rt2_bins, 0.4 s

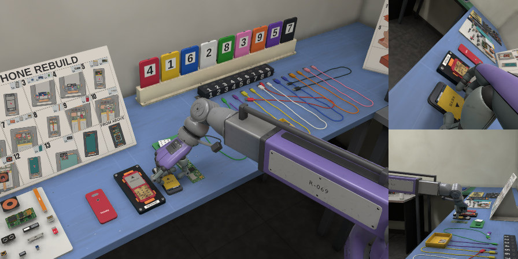R 611 -205 8, 2 1 -100, 70 72 2, 21, tips 16 19 106, 16 77 105, 7 34 80, -8 29 70, -18 31 62. Base. Camera 363 553 851, 18 -75 -63, -96 -26 3

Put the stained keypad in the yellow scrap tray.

0 138 139 148 129 127 130 208 128 131 127 128 124 127 128 128 130 128 129 129 128 129 131 128 128 128
